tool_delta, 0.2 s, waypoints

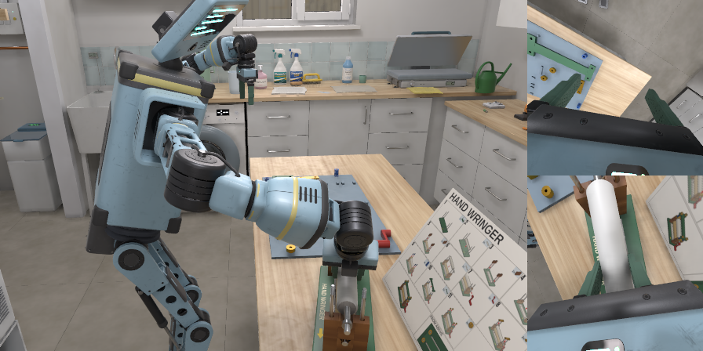R 182 574 797, 8 88 48, 98 0 -18, 42. L -73 354 1658, 0 100 0, -32 -1 95, 110. Base. Camera 689, -1 38 92, 100 1 0

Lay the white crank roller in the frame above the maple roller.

R498499503500500500490 L501500500 B500500500
